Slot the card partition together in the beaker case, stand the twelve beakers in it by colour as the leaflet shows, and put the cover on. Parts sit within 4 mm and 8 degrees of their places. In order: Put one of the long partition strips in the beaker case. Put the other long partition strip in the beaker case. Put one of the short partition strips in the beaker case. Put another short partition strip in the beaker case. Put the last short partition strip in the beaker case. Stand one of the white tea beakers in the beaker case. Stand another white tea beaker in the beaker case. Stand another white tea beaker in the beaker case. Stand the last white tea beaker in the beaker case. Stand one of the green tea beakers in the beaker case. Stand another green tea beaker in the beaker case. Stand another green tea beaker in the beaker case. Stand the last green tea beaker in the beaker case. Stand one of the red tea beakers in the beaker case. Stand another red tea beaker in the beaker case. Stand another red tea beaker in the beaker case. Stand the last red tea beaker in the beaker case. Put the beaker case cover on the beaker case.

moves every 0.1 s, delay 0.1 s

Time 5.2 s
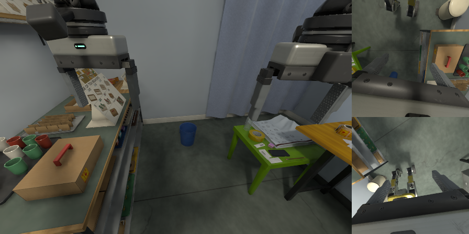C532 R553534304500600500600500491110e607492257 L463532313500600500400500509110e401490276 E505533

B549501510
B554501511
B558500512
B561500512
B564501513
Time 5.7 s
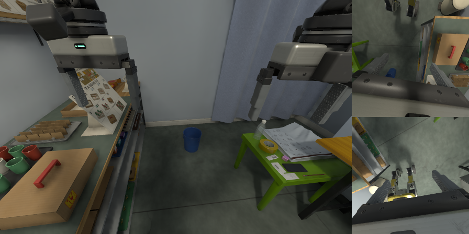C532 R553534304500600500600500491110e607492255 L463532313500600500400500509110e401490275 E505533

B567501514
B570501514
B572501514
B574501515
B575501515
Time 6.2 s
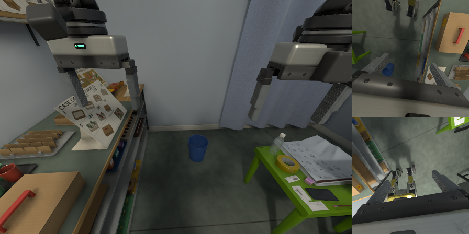C532 R553534304500600500600500491110e607492254 L463532313500600500400500509110e401490274 E505533

B575501515
R500500500 B575501515
B575501515
B574501515
B572501515
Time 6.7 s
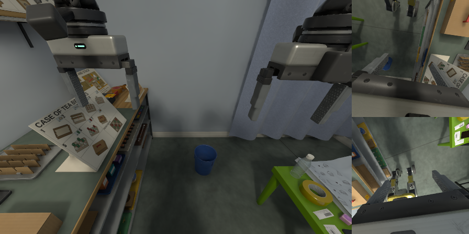C532 R553534304500600500600500491110e607492254 L463532313500600500400500509110e401490274 E505533

B570501515
B568501514
B565501513
B562501512
B558501512
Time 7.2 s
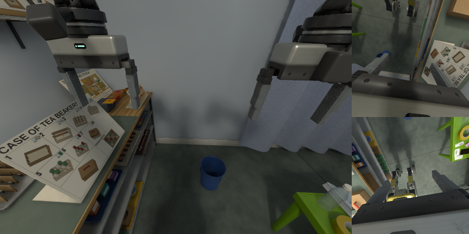C532 R553534304500600500600500491110e607492255 L463532313500600500400500509110e401490274 E505533

B554500511
B549500510
B544500509
B539501508
B534500507
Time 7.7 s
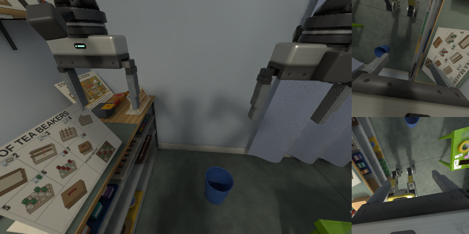C532 R553534304500600500600500491110e607492256 L463532313500600500400500509110e401490276 E505533

B528500505
B523500504
B517500503
B511500503
hold
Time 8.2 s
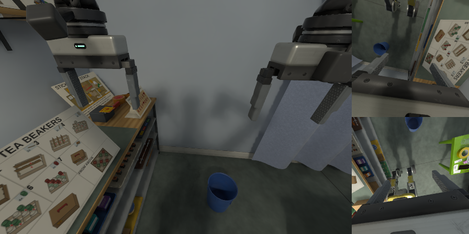C532 R553534304500600500600500491110e608492258 L463532313500600500400500509110e401490277 E505533

hold
hold
hold
hold
hold
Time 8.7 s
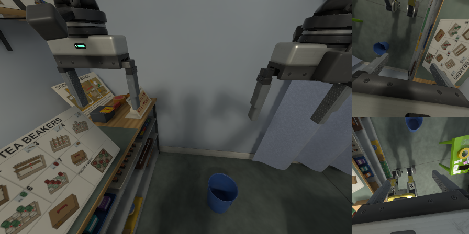C532 R553534304500600500600500491110e608492259 L463532313500600500400500509110e401490278 E505533

hold
B502500502
B510500507
B522500516
B535501525
B545501532
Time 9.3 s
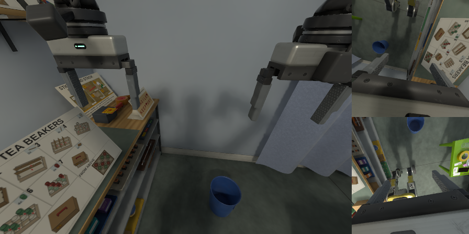C532 R553534304500600501600500491110e608492257 L463532313500600501400500509110e401490277 E505533

R499501502 B554502538
B560502544
L499500501 B565503547
B566503548
B566503547
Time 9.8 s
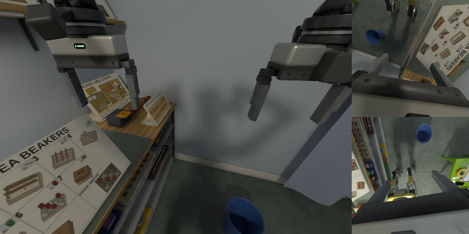C532 R552535304500600500600500491110e608492253 L462532313500600500400500509110e402490276 E505533

B562503546
L500500499 B557502542
B549502536
B540501529
B528501521
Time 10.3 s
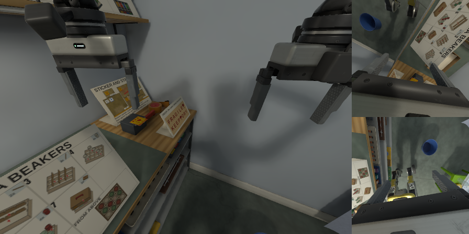C532 R552535304500600500600500491110e608492255 L462532313500600500400500509110e401490276 E505533

B516500512
L501499498
hold
hold
hold
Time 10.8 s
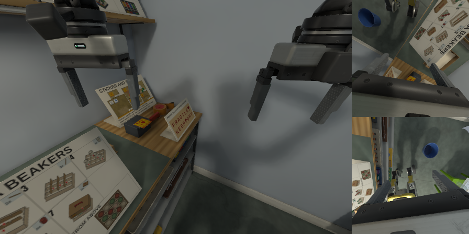C532 R552534304500600500600500491110e607492259 L463532313500600500400500509110e401490278 E505533

R500500501
hold
L500500500
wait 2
E505500
E525502
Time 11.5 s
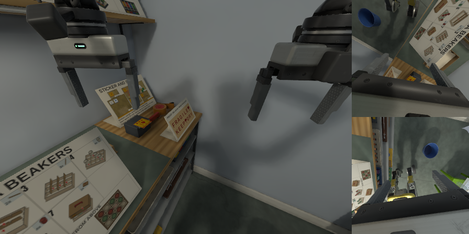C532 R552534304500600500600500491110e607492259 L463532313500600500400500509110e401490278 E505533

E557505
E592507
E618509
E629510
E622510
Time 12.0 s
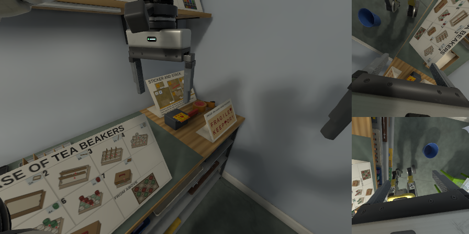C534 R577534278500600500589500454110e611492216 L498531321500600500411500546110e427489312 E528534

E598508
E563505
hold
hold
hold
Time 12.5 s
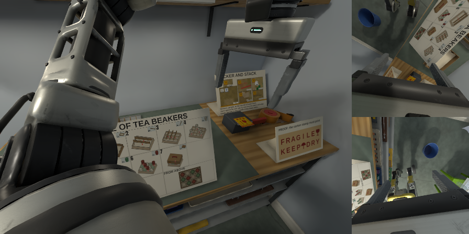C536 R590533243500600500562500422110e596491172 L535531314500600500438500578110e467488334 E552536

hold
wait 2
L497502507500499500460
L493506516500498500460
L487511530500496500460
L483515540500494500460
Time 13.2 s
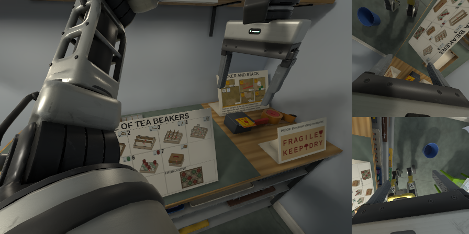C536 R591533242500600500562500421110e595491171 L534532317500600500437500578077e466490336 E552536

L479518545500493500460e474520510
L477521545500492500483e473521508
L475523542500492500500e473523507
L474525540500492500500e474526506
L473527538501491500500e474526504
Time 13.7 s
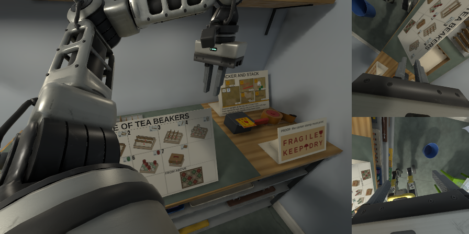C536 R591533242500600500562500421110e595491171 L523542339500600499427501569022e452502341 E552536

L471530536501491501500e474527502
L469531532501491501500e475527500
L468532530500490500500e473527497
L467534526500490500500
L465534524500490500500
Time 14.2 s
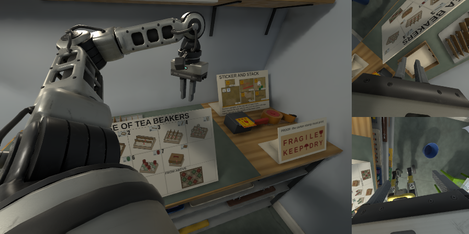C536 R591533242500600500562500421110e595491171 L507558358500600500417500556022e438516341 E552536

L464535521501489500500
L463535519501489500500
L461534517500488501500
L460533516500488501500
L459533514500487500500e477523482
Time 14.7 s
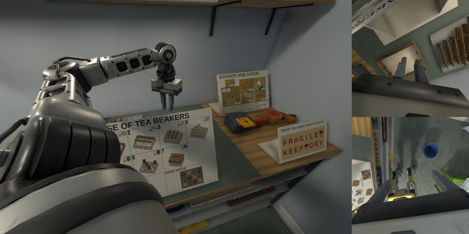C536 R591533242500600500562500421110e595491171 L488576369500600500407500538022e424532336 E552536

L458532512500487500500
L455530511501486500500
L455527511501485500500
L453525509500485501500
L452523507500484501500
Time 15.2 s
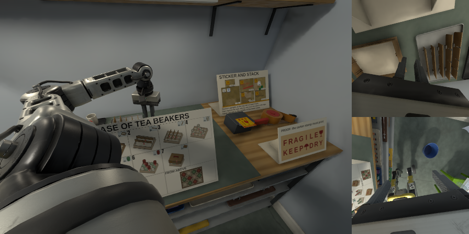C536 R591533242500600500562500421110e595491171 L465593375501600500401500513022e413544325 E552536

L450522504500483500500e486517477
L449520501500483500500e487517476
L450519496500483500500e487515474
L452518492500483501500e488512474
L459518488500486501500e490511475
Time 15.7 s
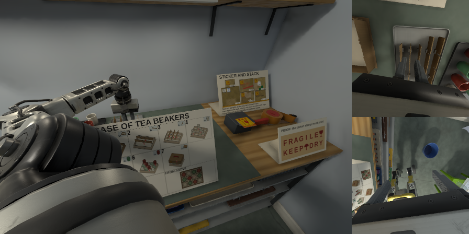C536 R591533242500600500562500421110e595491171 L438604376500600500402500483022e405552312 E552536

L469517488501489500500
L483514492501494500500
L493511497
L499507500
hold
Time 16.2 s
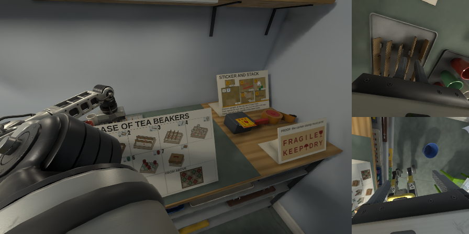C536 R591533242500600500562500421110e595491171 L424613372500600500406500467022e402556303 E552536

hold
hold
L499502506
L496504513
L492508524500501500500e509498520
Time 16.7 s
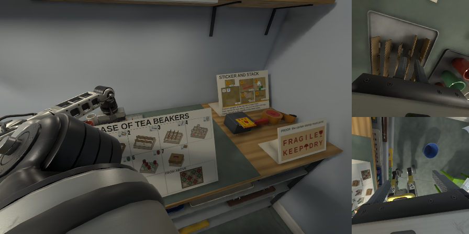C536 R591533242500600500562500421110e595491171 L424614373500600500406500467022e402555304 E552536

L490512531500502500500e513496527
L491517529500502500500e514497526
L493519521e512497520
L496516511e508500512
L498510505e504501505
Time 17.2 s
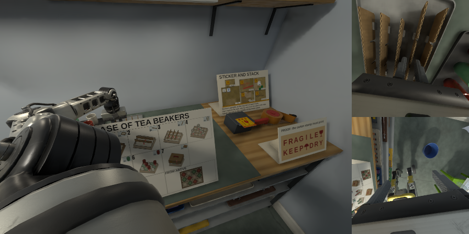C536 R591533242500600500562500421110e595491171 L419621386500600500405500469022e408554315 E552536

L499505502
L500502501
hold
hold
L500500499500500500478
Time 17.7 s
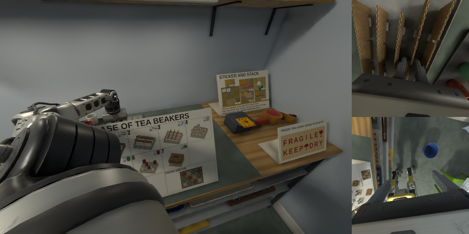C536 R591533242500600500562500421110e595491171 L419624387500600500405500469022e409554317 E552536

hold
hold
hold
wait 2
L500492500
L500483500
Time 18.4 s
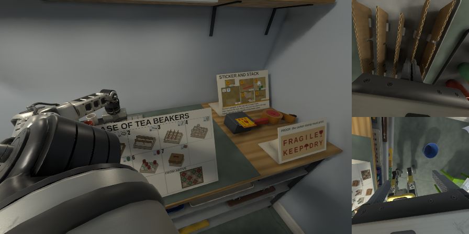C536 R591533242500600500562500421110e595491171 L419623387500600500405500469002e409554317 E552536

L500469501e497495498
L502458501500499500500e497494499
L509452501500496500500e498492501
L517453502500491500500e501491506
L528461504499486500500e506490512
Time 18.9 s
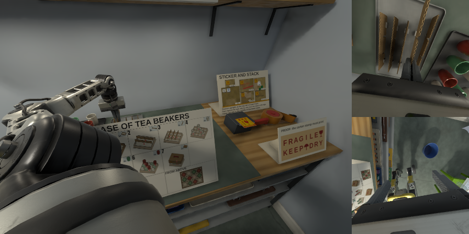C536 R591533242500600500562500421110e595491171 L422604387500600501406500465002e408551316 E552536

L536472506499482500500e510491516
L542479509500481500500
L544484510500480500500
L546487511500480500500
L546491512500480499500
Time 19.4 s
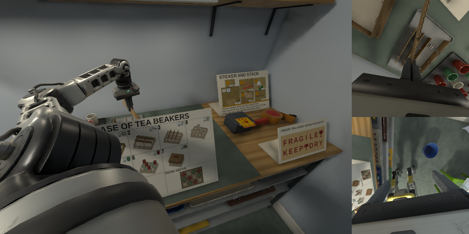C536 R591533242500600500562500421110e595491171 L442591391499600500423500436002e413545324 E552536

L545495512500480499500
L545498511500480500500
L545501510500480500500
L543504510501480500500
L541508509501480499500
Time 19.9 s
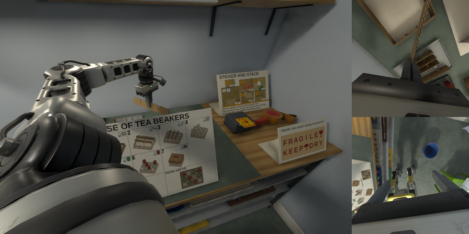C536 R591533242500600500562500421110e595491171 L466589397499600499451499413002e425533336 E552536

L539511507500480499500
L536512506500480500500
L533513505500480500500
L530514504500480500500
L526514504500481499500
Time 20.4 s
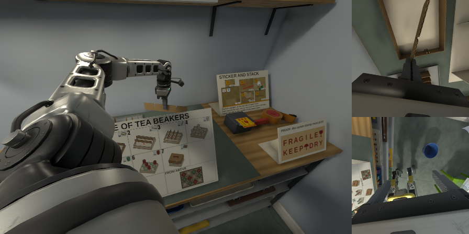C536 R591533242500600500562500421110e595491171 L485595401500600499486499401002e441527344 E552536

L522512503501481499500
L518510502501481500500
L514507501500483500500
L510505501500486500500
L506504501500490500500
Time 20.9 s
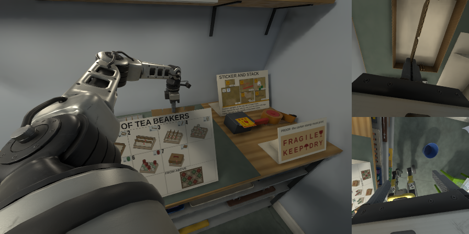C536 R591533242500600500562500421110e595491171 L496601402500600500520500402002e452527347 E552536

L504502501500494500500
L502501500500497500500
L501500500
hold
hold
L506501502500500499500
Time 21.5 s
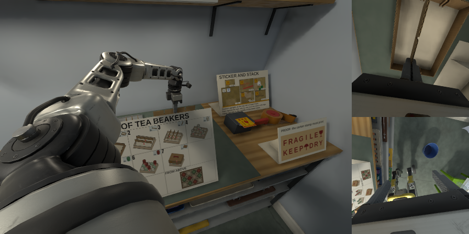C536 R591533242500600500562500421110e595491171 L497602402500600500528500404002e454527348 E552536

L514502504
L522504506501501498500
L525507508502501497500
L517513506
L508518502
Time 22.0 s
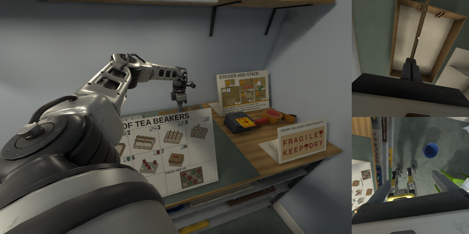C536 R591533242500600500562500421110e595491171 L505604405503600501527500404002e462529349 E552536

L502517500
L500512500
L500508501
L500507500
L499505500
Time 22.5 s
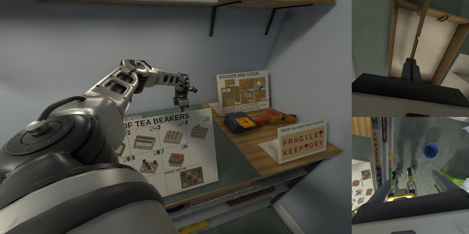C536 R591533242500600500562500421110e595491171 L507611405503600501527500404002e465533349 E552536

L497503499
L497503499499500501500
L499504500499500502500
L501505500499500503500
L501505500
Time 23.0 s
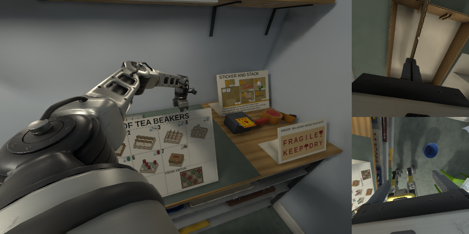C536 R591533242500600500562500421110e595491171 L506613405502600500527500404002e466534349 E552536

L500504500500500501500
hold
hold
hold
L500502500
L500506500
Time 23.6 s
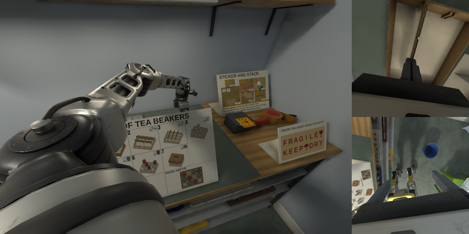C536 R591533242500600500562500421110e595491171 L507615405500600500527500404002e468535349 E552536

L501513500
L501517501
L500516500
L500512500
L500507500
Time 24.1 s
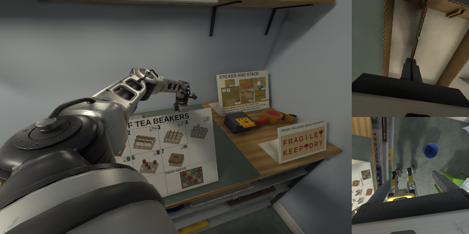C536 R591533242500600500562500421110e595491171 L507621405500600500527500404002e471539349 E552536

hold
hold
L500500500500499500520
hold
L500500500500500500500
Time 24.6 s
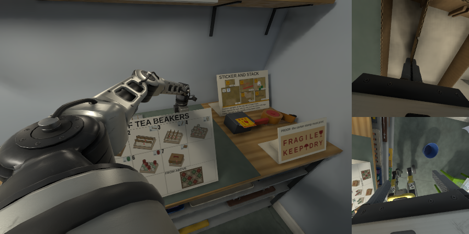C536 R591533242500600500562500421110e595491171 L507623405500600500527500404004e472540349 E552536

hold
hold
hold
L500491500
L498482500500499500500
L489472500500495500500
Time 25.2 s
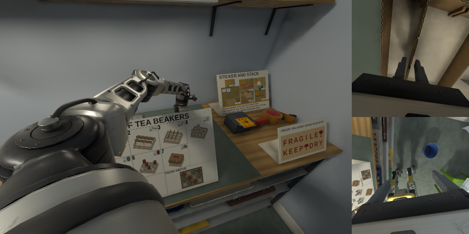C536 R591533242500600500562500421110e595491171 L507622405500600500527500404022e471539349 E552536

L479468499500491500500
L469478498500486500500
L462492497499483500500
L458499497499481500500
L458500497500481500500
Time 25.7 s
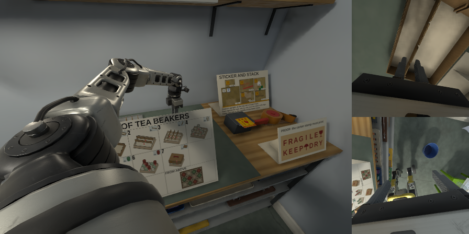C536 R591533242500600500562500421110e595491171 L495610404500600500545500411022e456532348 E552536

L458500497500481500500
L458500498500481500500
L458500498500481500500
L458500497500481500500
L459500497500480500500
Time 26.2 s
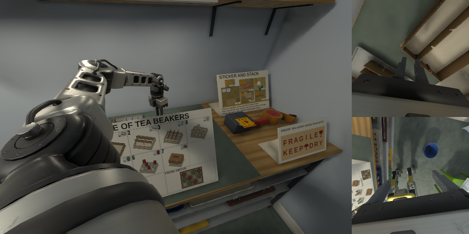C536 R591533242500600500562500421110e595491171 L472610403500600500574500432022e438532343 E552536

L459500497500481500500
L458500498500481501500
L458500498499481501500
L458500497499481500500
L458500497500481500500
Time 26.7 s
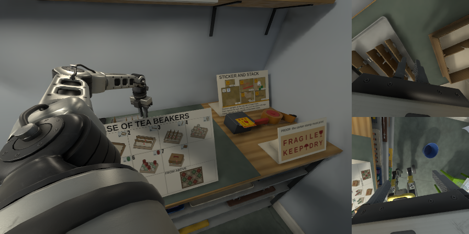C536 R591533242500600500562500421110e595491171 L450610401500600500593500463022e426534337 E552536

L458500497500481500500
L459501497500481500500
L458501498500481500500
L458500498500481501500
L459500497500481501500
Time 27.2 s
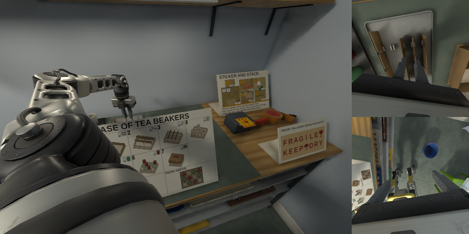C536 R591533242500600500562500421110e595491171 L427610400501600500600499497022e418536331 E552536

L460500497500481500500
L464501498500484500500
L471502499500487500500
L483506499500492500500
L493509500
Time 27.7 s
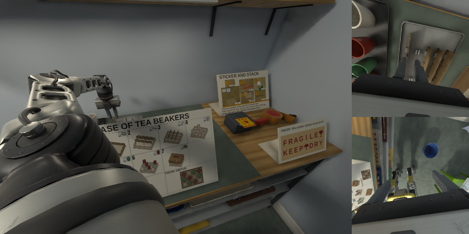C536 R591533242500600500562500421110e595491171 L408611398501600500596500528022e417536330 E552536

L498507500500499501500
hold
hold
hold
L502502495
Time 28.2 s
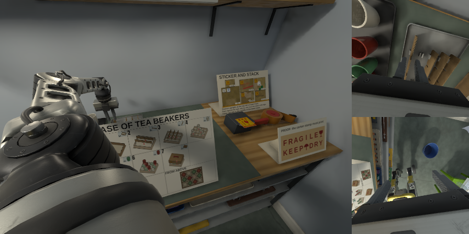C536 R591533242500600500562500421110e595491171 L406613398500600500595500532022e418536331 E552536

L505505488
L508509477e476505476
L510512470e473506469
L509516473501501499500
L506519481
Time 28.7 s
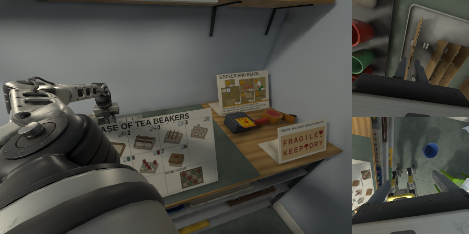C536 R591533242500600500562500421110e595491171 L409618388500600500595500531022e409538322 E552536

L504517490
L502511495499500500500
L501505498
hold
hold
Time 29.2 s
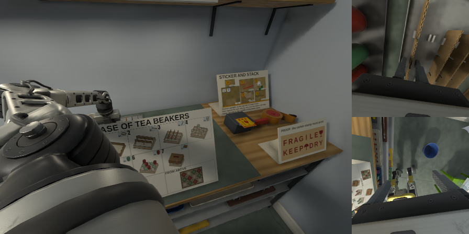C536 R591533242500600500562500421110e595491171 L411624384500600500595500531022e407538319 E552536

hold
L500500500500500500478
hold
hold
hold
hold
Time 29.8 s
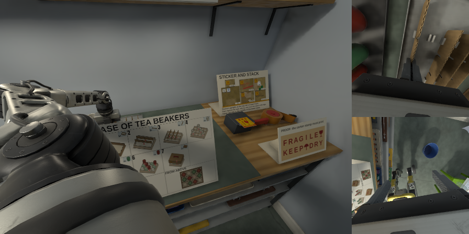C536 R591533242500600500562500421110e595491171 L411624384500600500595500531002e407538319 E552536

hold
L499493500
L500484500
L500472500
L502462500500501500500
L510458500500504500500e494495492
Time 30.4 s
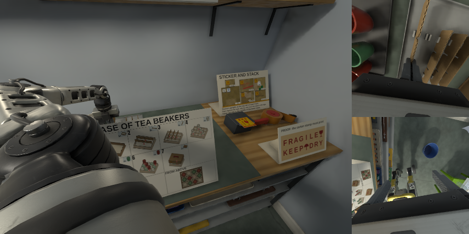C536 R591533242500600500562500421110e595491171 L411615384500600500595500531002e406537316 E552536

L521462501500509500500e497497496
L531476502500514500500e502499504
L538491502499518500500
L542498503500519500500
L542500503500519500500
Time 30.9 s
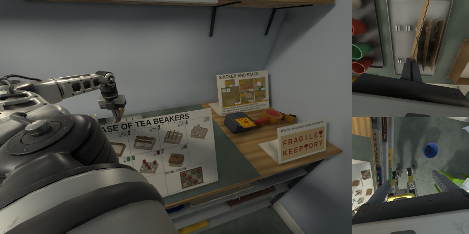C536 R591533242500600500562500421110e595491171 L425602385500600500600500508002e405535316 E552536

L541500503500519500500
L541500502500519499500
L541500502500519499500
L541500502500519500500
L541500503500519500500
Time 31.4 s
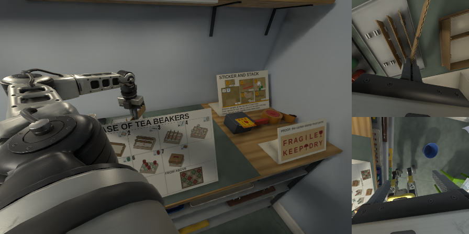C536 R591533242500600500562500421110e596491171 L447602386500600500596500473002e411534324 E552536

L541500503500519500500
L541500502500518500500
L541500502500518500500
L541500502500519500500
L541500503500519500500
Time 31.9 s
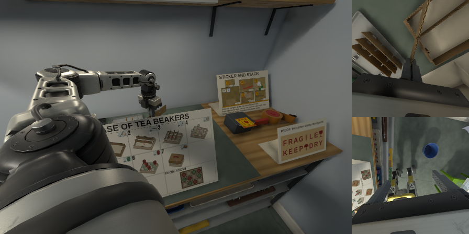C536 R591533242500600500562500421110e595491171 L469602388500600500581500442002e421534333 E552536

L541500503500519499500
L540500502500519499500
L540500502500519500500
L541500502501518500500
Re500501500 L541500503501518500500e532497513
